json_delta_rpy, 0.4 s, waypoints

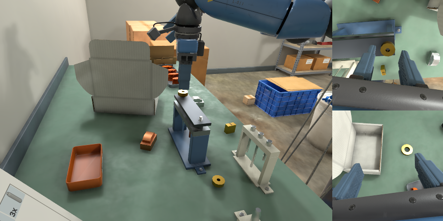R 608 -298 267, 72 -6 -69, 8 -98 17, 94. L 573 -26 178, 0 0 -100, -4 -100 0, 43. Base. Camera 646 540 399, -4 -87 -49, -100 3 3

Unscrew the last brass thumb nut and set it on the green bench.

{"right": {"position": {"x": 0.1, "y": -0.2, "z": -0.1}}, "left": {"position": {"x": -0.4, "y": -0.4, "z": -29.1}, "rotation": {"roll": 0.0, "pitch": 0.0, "yaw": -0.5}, "grip": 0.43}}
